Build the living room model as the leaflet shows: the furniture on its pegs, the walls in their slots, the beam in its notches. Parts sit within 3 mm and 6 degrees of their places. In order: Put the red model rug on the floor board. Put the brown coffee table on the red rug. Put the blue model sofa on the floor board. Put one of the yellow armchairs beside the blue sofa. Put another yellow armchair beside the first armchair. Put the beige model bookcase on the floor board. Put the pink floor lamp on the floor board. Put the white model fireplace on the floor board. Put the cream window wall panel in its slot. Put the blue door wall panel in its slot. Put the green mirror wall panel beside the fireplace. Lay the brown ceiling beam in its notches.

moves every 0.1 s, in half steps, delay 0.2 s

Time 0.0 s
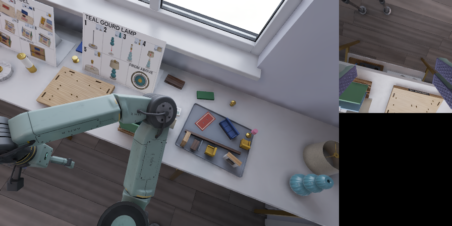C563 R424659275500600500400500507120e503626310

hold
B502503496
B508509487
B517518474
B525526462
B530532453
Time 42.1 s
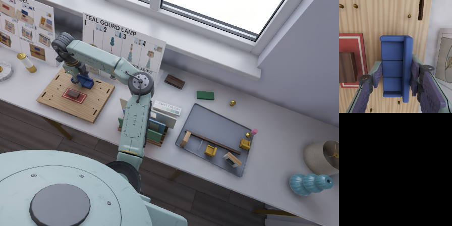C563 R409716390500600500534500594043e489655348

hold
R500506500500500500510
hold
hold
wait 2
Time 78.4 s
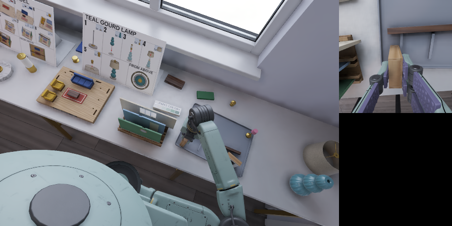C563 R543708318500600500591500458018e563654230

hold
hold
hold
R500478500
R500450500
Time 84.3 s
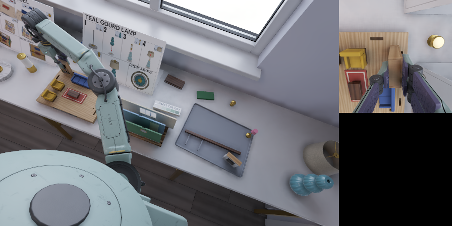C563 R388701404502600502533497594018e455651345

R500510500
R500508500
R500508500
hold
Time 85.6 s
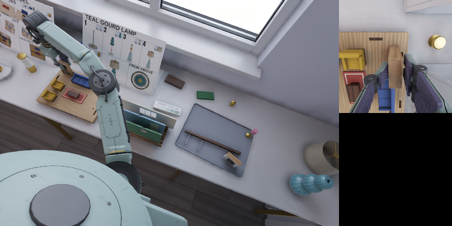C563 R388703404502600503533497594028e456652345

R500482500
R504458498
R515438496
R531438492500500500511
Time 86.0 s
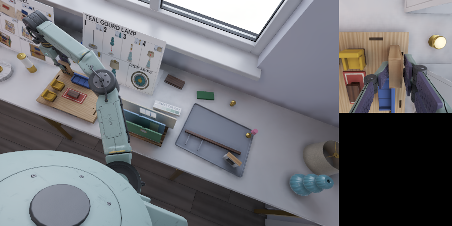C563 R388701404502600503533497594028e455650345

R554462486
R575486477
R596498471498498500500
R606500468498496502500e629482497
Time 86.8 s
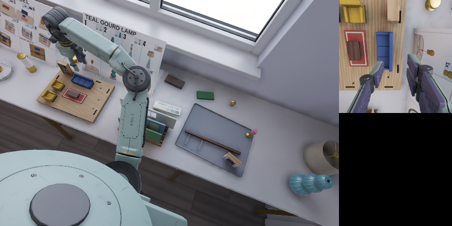C563 R418691395501600503531496595040e495642344

R613502467498496500500
R613500465498496500500
R613500467498496500500
R611500467498496500500
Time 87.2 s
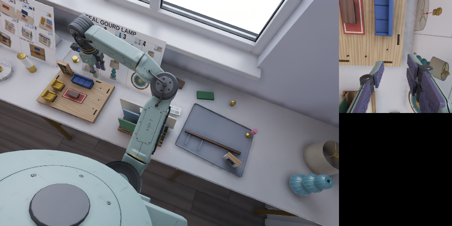C563 R440691388501600503529497596040e518641336

R613500467498494500500
R613500467
R611500467498496500500
R611502467498496500500
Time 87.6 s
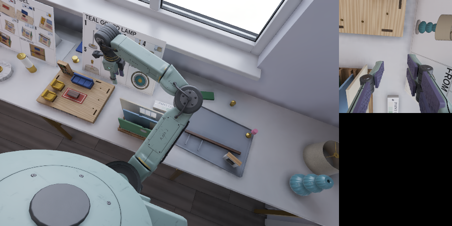C563 R463691381501600503525497597040e536642323

R613500467498494500500
R608500468498494498500
R608500468498494498500
R613502467498496500500
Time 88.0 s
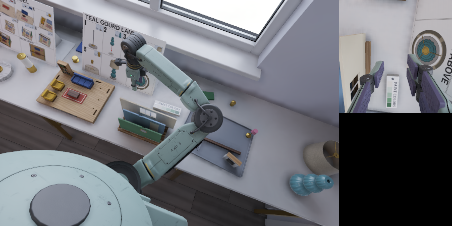C563 R486691374500600502522498597040e551645308

R613502467498496500500
R611500467498496500500e534490415
R611498467498494498500e528484415
R611498467
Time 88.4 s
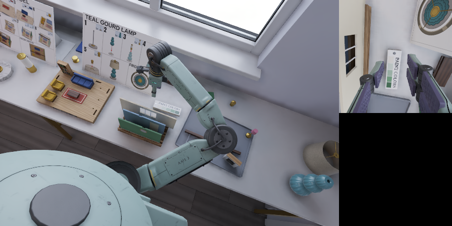C563 R509691367500600502519498598040e560647291

R611500467500496500500
R609502466500494500500
R611500467e510496433
R613500467498496500500e504480436
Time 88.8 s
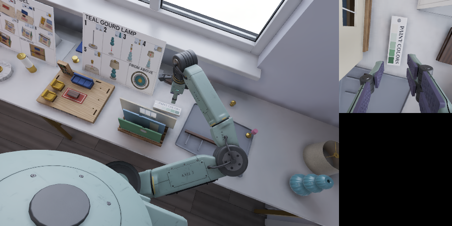C563 R532691360500600501515499599040e565648275

R608500468498496500500e502488446
R609500466500494498500
R609500466
R611500467500496498500
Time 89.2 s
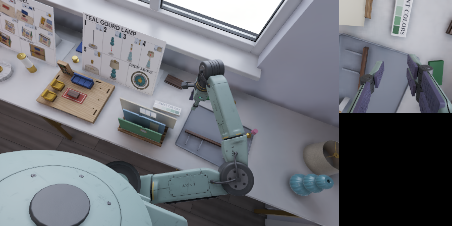C563 R555691353500600501512499599040e566647263

R608500468498496500500
R611502467498496500500
R609502466500496498500
R611502467500496498500
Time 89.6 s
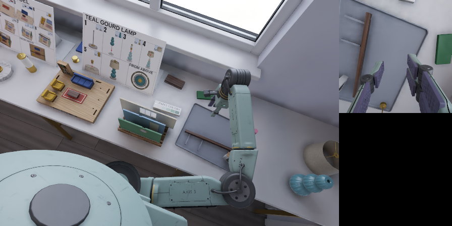C563 R578691346499600500509500600040e566649258

R608500468500496498500
R608502470
R608506468500498498500
R608510468500496498500
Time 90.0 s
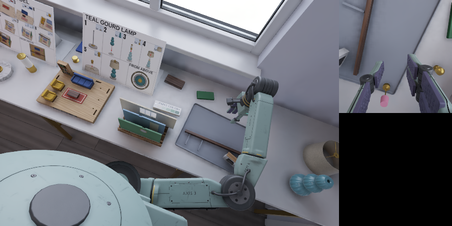C563 R601691339499600501506500600040e567650258

R604516470
R598522473498498498500
R571530482
R541532491
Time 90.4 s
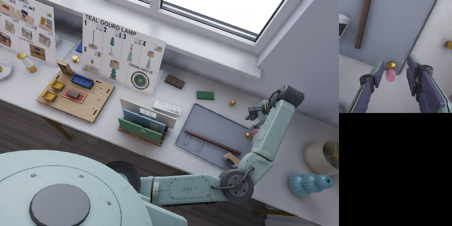C563 R623693332499600501504500600040e567652266

R516522498
R506508501
hold
hold
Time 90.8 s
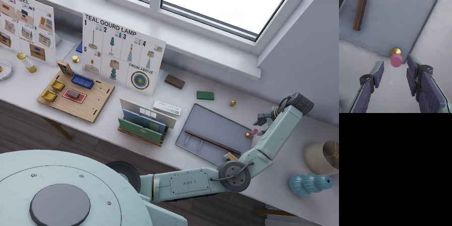C563 R631698330499600500503500600040e567654268

R502512502
R502526502
R502548502
R500558502
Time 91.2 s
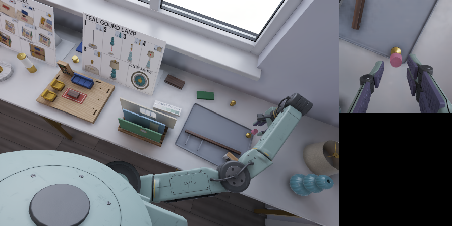C563 R631701330500600500503500600040e567655268

R500548502
R500524502502500498500
R500508500
R500502498
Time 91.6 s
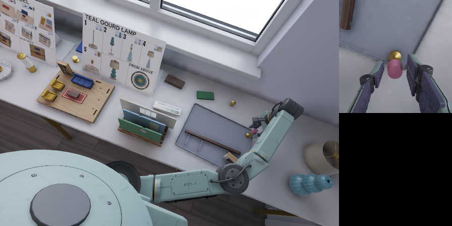C563 R631710331500600500503500600040e568660267

hold
R500500500500500500477
hold
hold
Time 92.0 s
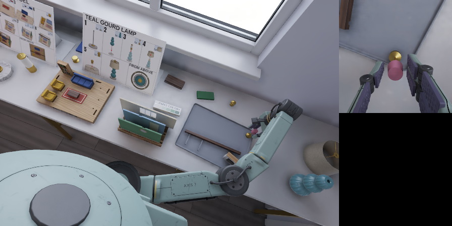C563 R631710330501600501504499600039e568660266

hold
hold
hold
hold
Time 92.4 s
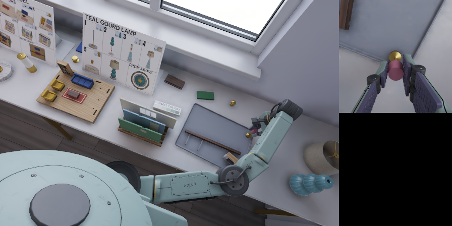C563 R631710330501600501504499600024e568660266

R500500500500500500492
hold
hold
hold
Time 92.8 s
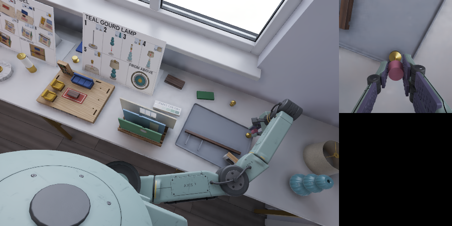C563 R631710330501600501504499600023e568660266

hold
R496478502
R488458503
R467446508
R444450514500498502500
R421460523500494502500
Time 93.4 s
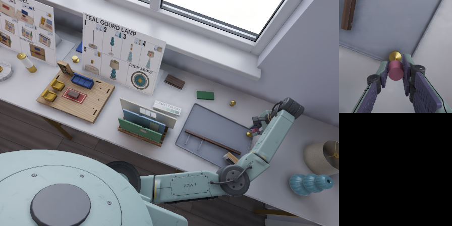C563 R629705331501600501504499600023e568656264

R402470527500492502500
R392480530500490502500
R390486529500490502500
R390492529500490502500
